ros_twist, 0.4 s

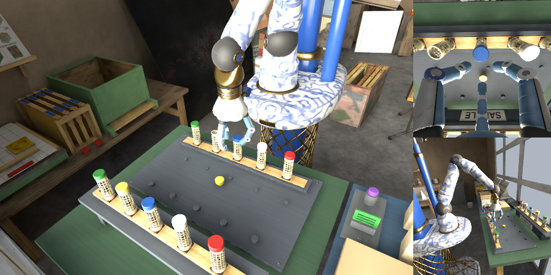R 447 25 105, -1 0 -100, 52 86 -1, 42, tips 0 -29 146, 25 14 146, -25 15 146. Base. Camera 946 337 566, -62 -50 -60, -57 82 -9

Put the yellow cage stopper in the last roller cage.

twist: {linear: {x: 0.156, y: 0.002, z: -0.115}, angular: {x: 0.00, y: 0.01, z: -0.26}}
gripper: {position: 0.043}
thumb: {thumb_x: 0.000, thumb_y: 0.000, thumb_z: 0.000}
index: {index_x: 0.000, index_y: 0.000, index_z: 0.000}
middle: {middle_x: 0.000, middle_y: 0.000, middle_z: 0.000}
cmd_vel: {linear: {x: 0.000, y: 0.000}, angular: {z: 0.000}}
